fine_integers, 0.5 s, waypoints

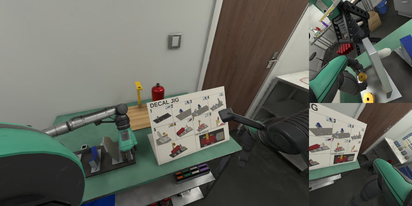R 424 -75 236, 0 0 -100, 100 0 0, 96, tips 15 -12 123, 21 106 124, 4 106 125, -13 107 122, -28 104 102. L 306 330 38, 0 0 -100, 66 75 0, 25, tips 16 -28 124, 25 -68 126, 6 -69 125, -9 -40 62, -21 -39 56. Base. Head 30 34. Camera 97 44 584, 69 41 -60, 50 -87 -2
42423,-7468,23613,-22208,-22206,3,9600,1499,-1205,12306,2110,10565,12424,397,10633,12532,-1253,10669,12163,-2813,10436,10222,30570,32998,3802,-11039,-29376,0,2469,1607,-2844,12437,2492,-6766,12577,550,-6860,12487,-936,-4007,6175,-2130,-3947,5590,0,0,0,5194,6010

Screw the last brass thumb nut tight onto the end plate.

42414,-7476,23613,-22213,-22209,2,9600,1492,-1200,12307,2112,10562,12425,393,10631,12533,-1256,10666,12164,-2815,10434,10224,30411,33135,3745,-3221,-31216,56,3534,1509,-2175,12440,2387,-7216,12569,643,-7152,12490,-1034,-4004,6548,-2145,-3941,5887,-19,14,6,5203,6010
